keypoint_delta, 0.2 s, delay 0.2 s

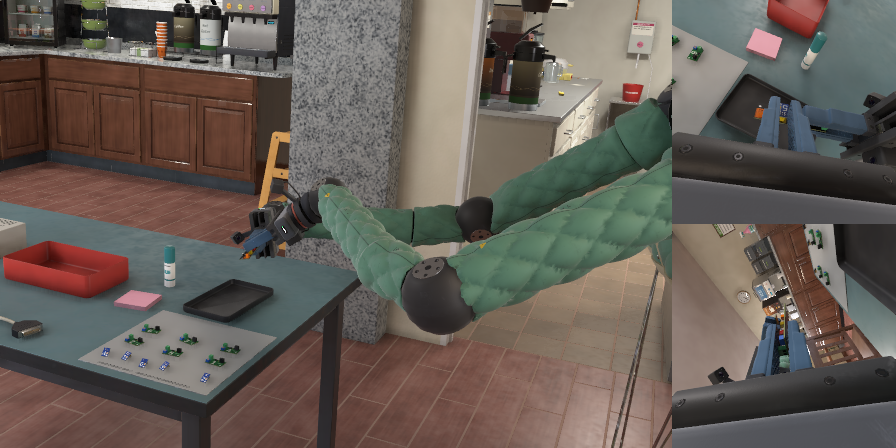R -155 540 1613, -17 4 -98, 18 98 1, 11. L -156 521 1576, -80 58 16, 16 -6 99, 11. Camera 667, 2 28 96, 100 -6 0

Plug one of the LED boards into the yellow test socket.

R501502500493469500505533501 L500499500498501490501500511
